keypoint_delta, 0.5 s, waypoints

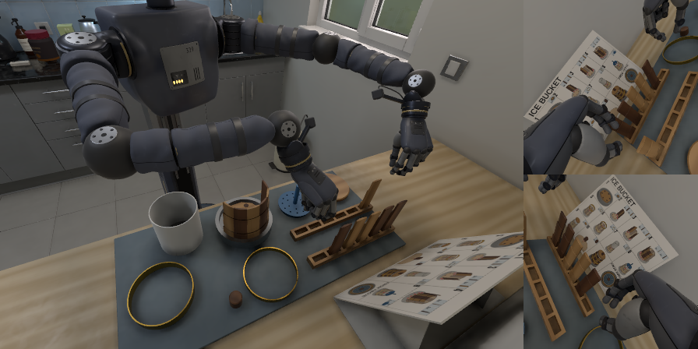R 147 455 383, -1 100 1, 83 1 -56, 18, tips 14 30 125, 24 63 126, 7 64 126, -10 40 66, -21 39 60. L 395 429 527, 0 100 0, 8 0 100, 18, tips 15 -30 125, 24 -64 126, 6 -63 125, -10 -40 66, -21 -39 59. Base. Camera 1530, 3 67 74, 100 -5 0

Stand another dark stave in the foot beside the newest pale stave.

R590516489516500515489500481t500500500m500500500r500500500l500500500 L500500500500500505500500496t500500500i500500500m500500500r500500500l501500499 B500500500
